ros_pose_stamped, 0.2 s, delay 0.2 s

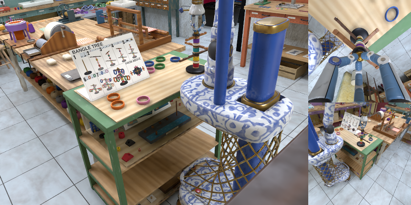R 401 -221 1128, 1 1 -100, 26 -97 0, 11, tips 0 -12 146, 14 5 145, -13 5 145. Base. Camera -629 960 1560, 67 -53 -51, -65 -76 -7
pose: {position: {x: 0.4007, y: -0.2208, z: 1.1284}, orientation: {x: -0.991, y: -0.132, z: -0.007, w: 0.002}}
gripper: {position: 0.0111}
thumb: {thumb_x: 0.0000, thumb_y: -0.0125, thumb_z: 0.1456}
index: {index_x: 0.0136, index_y: 0.0047, index_z: 0.1454}
middle: {middle_x: -0.0131, middle_y: 0.0046, middle_z: 0.1451}
base: {forward: 0.0000, left: 0.0000, turn_left: 0.000}

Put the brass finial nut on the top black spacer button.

pose: {position: {x: 0.4004, y: -0.2224, z: 1.1241}, orientation: {x: -0.954, y: 0.301, z: -0.005, w: 0.004}}
gripper: {position: 0.0001}
thumb: {thumb_x: 0.0000, thumb_y: -0.0080, thumb_z: 0.1437}
index: {index_x: 0.0076, index_y: 0.0048, index_z: 0.1440}
middle: {middle_x: -0.0102, middle_y: 0.0035, middle_z: 0.1442}
base: {forward: 0.0000, left: 0.0001, turn_left: 0.000}
